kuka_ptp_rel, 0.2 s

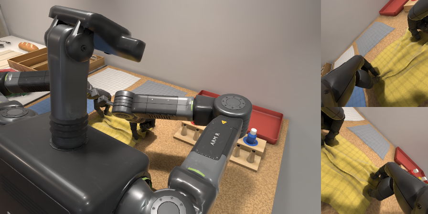R joints 109 3 -93 114 58 -95 105, 418 97 816, 1 1 -100, 99 10 1, 21, tips 14 20 125, 15 70 126, 6 43 74, -10 40 66, -21 40 59. L joints 91 84 -73 139 64 -70 53, 421 287 824, 0 0 -100, -99 11 0, 0, tips 15 -36 124, 17 -49 124, 6 -45 62, -10 -43 56, -22 -42 51. Torso joints 139. Base. Camera -100 -305 1380, 71 43 -56, 54 -84 3

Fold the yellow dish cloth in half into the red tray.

R: GRIP(0.0)
R: SET_thumb({thumb_x 2.2, thumb_y 24.2, thumb_z -8.2})
R: SET_index({index_x 4.0, index_y -23.7, index_z -9.0})
R: SET_middle({middle_x 0.3, middle_y -0.4, middle_z -2.7})
R: SET_ring({ring_x 0.0, ring_y 0.1, ring_z -2.8})
R: SET_little({little_x -0.2, little_y 0.0, little_z -3.0})
